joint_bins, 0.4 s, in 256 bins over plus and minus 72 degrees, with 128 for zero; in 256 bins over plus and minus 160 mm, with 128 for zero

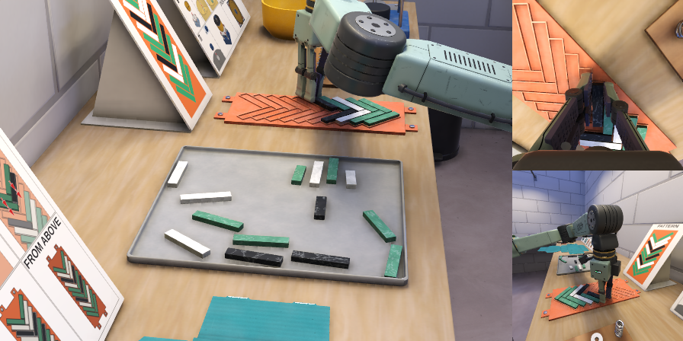R joints -12 105 82 93 81 101 142, 669 -294 29, 9 7 -99, -69 -71 -11, 14. Torso joints 544. Base. Camera 564 1111 586, 13 -88 -46, -99 -15 1

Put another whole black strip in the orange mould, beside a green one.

125 124 125 125 124 126 133 0 128 128 128 128
